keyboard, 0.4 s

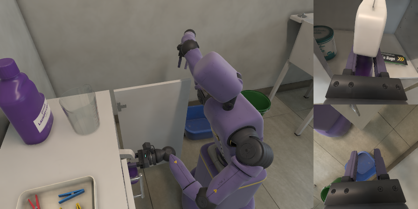R 152 606 1035, -20 87 -45, -91 1 42, 30. L -125 727 471, -98 8 -17, -18 0 98, 28. Camera 1381, 0 66 75, 100 0 0

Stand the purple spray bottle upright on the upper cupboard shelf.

L> a69 f31 s22 q1 x28
